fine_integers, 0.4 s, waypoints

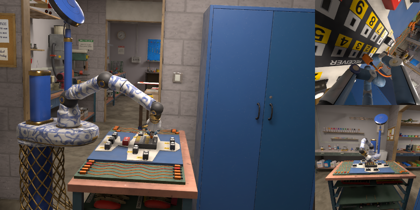R 573 118 91, -31 59 -75, -26 70 66, 33, tips 0 29 102, 19 11 147, -20 11 147. Base. Camera 1224 -1565 555, -34 93 -15, 93 35 4
57348,11759,9132,5345,-27059,-10024,3339,0,2878,10221,1938,1088,14686,-2003,1149,14687,0,0,0

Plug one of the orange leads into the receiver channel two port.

57039,12120,10221,5345,-27043,-10033,3346,0,2864,10179,1986,1042,14754,-2076,1105,14716,-1,-8,0
